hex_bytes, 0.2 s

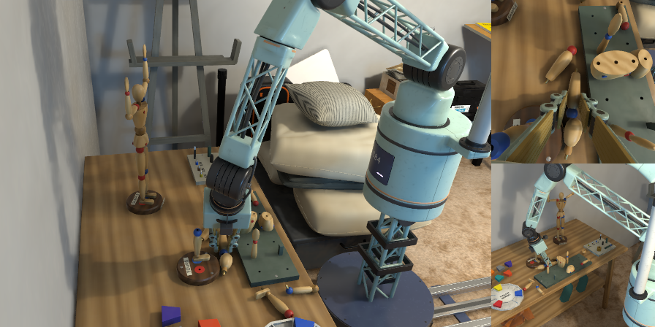R -9 856 993, -2 92 38, 100 0 6, 26. Camera 889, 3 50 86, 100 -7 0

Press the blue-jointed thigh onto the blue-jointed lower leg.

8248017D88077F9805FFF
